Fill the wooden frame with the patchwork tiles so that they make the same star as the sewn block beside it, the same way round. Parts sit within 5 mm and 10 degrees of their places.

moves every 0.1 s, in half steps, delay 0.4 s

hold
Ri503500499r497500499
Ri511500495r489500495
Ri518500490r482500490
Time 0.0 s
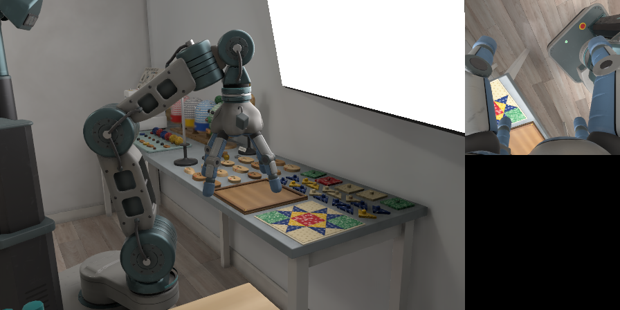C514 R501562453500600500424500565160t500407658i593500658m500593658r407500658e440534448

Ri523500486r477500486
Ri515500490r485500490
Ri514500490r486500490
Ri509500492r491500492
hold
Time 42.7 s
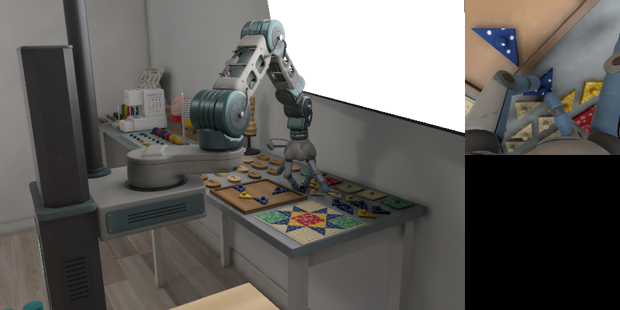C514 R556608576506600503587493548013t500484658i624500638m500516658r376500638e521491535

R500498500
R500490500i498500501
R500478500
R496466499i498500501r501500501
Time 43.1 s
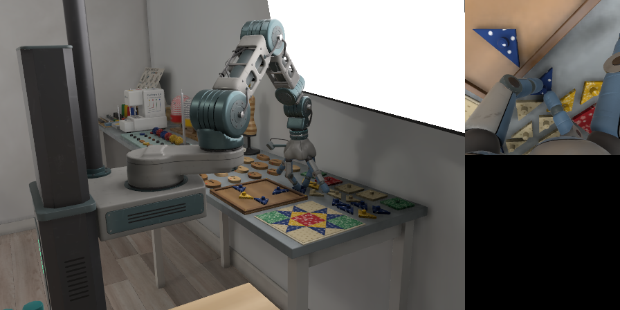C514 R555608576506600503587493548009t500487658i624500638m500516658r376500638e521491535

R486460492500496500500
R460462481500474500500
R430470467500446500500
R403482454500420500500
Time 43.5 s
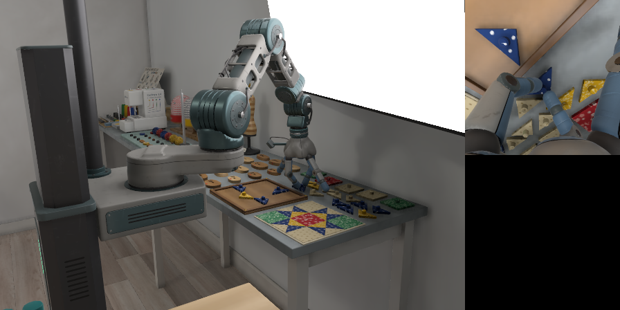C514 R555605576506600503587493548010t500486658i622500640m500515658r377500639e520488533

R388494447498404500500
R381500444498396500500
R381500444498394502500
R390502446498398502500
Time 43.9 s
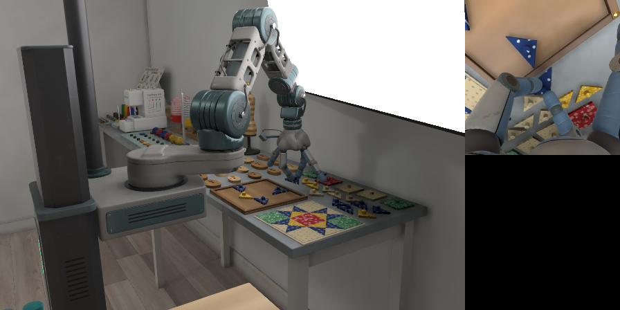C514 R545598572505600505571492570010t500486658i621500640m500515658r378500640e512480524

R401504454498404502500e466490462
R426512466498422502500e477498476
R450518475500442502500e488504490
R474516491500468502500e496506499
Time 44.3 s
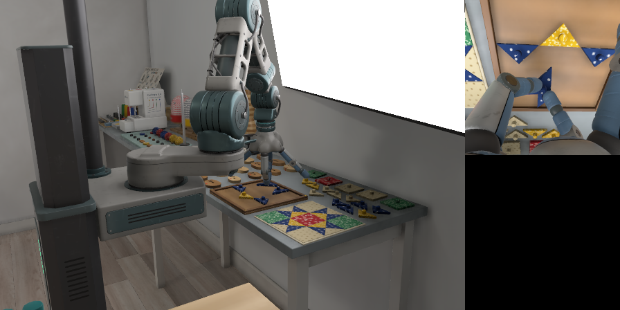C514 R517598558500600507495493600010t500486658i621500640m500515658r378500640e502474514

hold
hold
hold
R500500500500500500500
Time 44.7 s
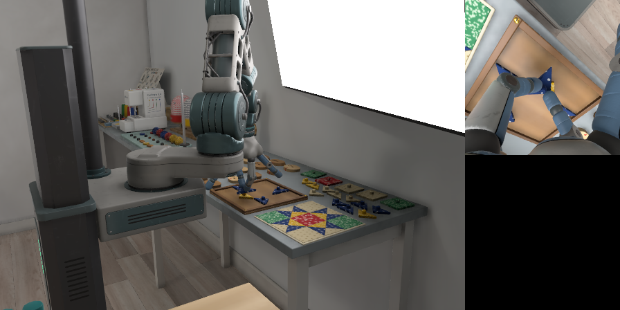C514 R506600553497600506454493588010t500486658i621500640m500515658r378500640e498475511

hold
R500506500
R498516502
R499522504502500500500
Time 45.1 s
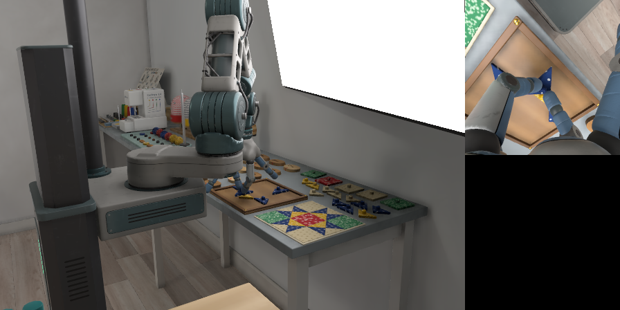C514 R505601553497600506452493588010t500486658i621500640m500515658r378500640e498475511

R500522502
R500516500
R500510500
R500506500
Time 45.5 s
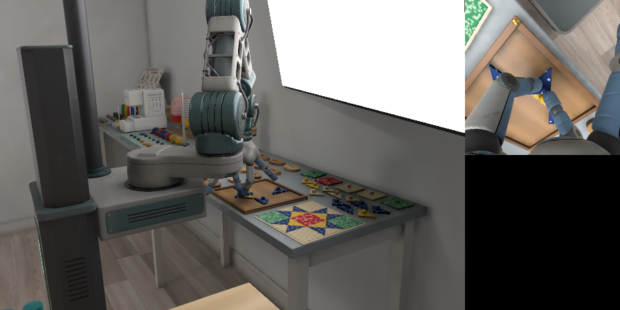C514 R505604554497600507452492587010t500486658i621500640m500515658r378500640e499476514

hold
hold
R500500500
hold
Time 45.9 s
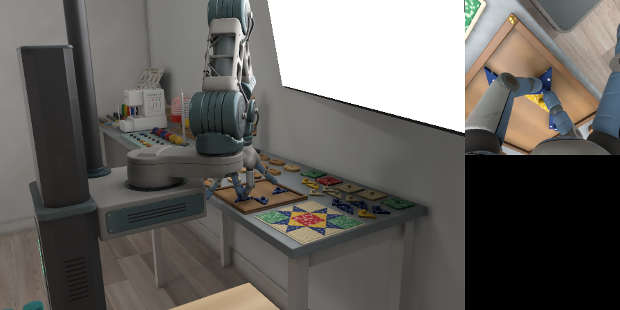C514 R505606553497600507452492587010t500486658i621500640m500515658r378500640e499478516

Rm500499500
Rt500501500m500501500
Rt500498500m500502500
Rt500496500m500504500
hold
Ri502500499m500502500r499500499
Ri502500498
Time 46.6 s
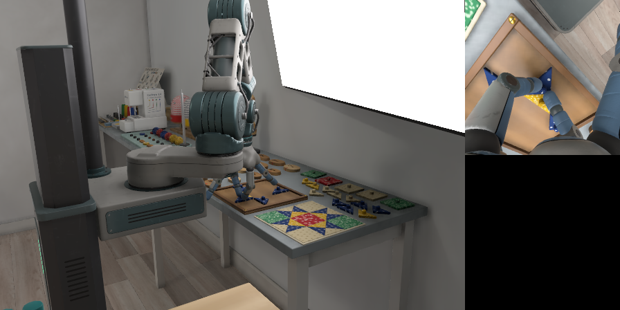C514 R505606553497600507452492587011t500486658i621500640m500516658r378500640e499478516

Ri502500498r498500498
R500494500i502500499
R500486500
R502474502
R509466506
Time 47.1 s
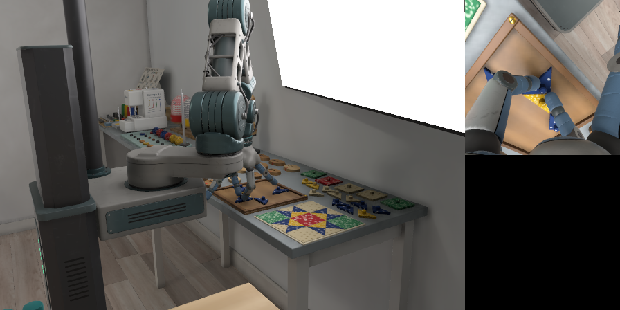C514 R505606553497600507452492587017t500482658i622500639m500518658r377500639e499478516

R526466519502514502500
R552474539509536504500
R578486556515560505500
R597494569521578504500
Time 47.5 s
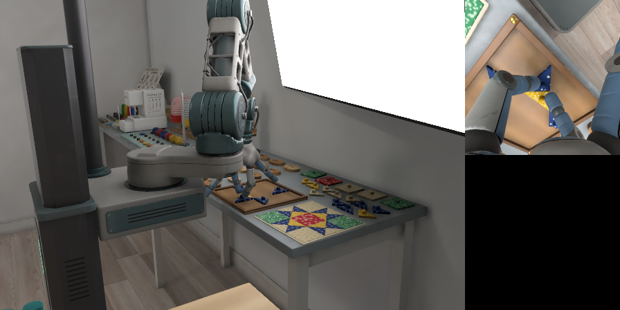C514 R506601554497600507452492587017t500482658i624500638m500518658r376500638e499475512

R604500575525588501500
R607500577526592497500
R607500577525592493500
R605500579524592487500e510528553
